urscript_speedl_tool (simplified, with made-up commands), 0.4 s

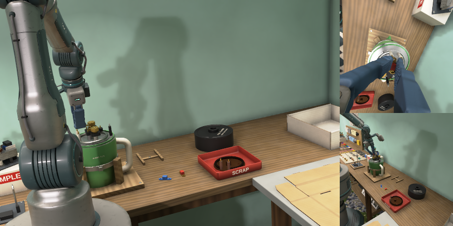R -338 447 1351, -8 96 26, -31 -28 91, 11. Camera 681, -3 31 95, 100 10 0

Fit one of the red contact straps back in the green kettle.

speedl(in_tool([0.001, -0.003, 0.009, 0.02, -0.01, 0.00]), a=5)
rq_move(233)
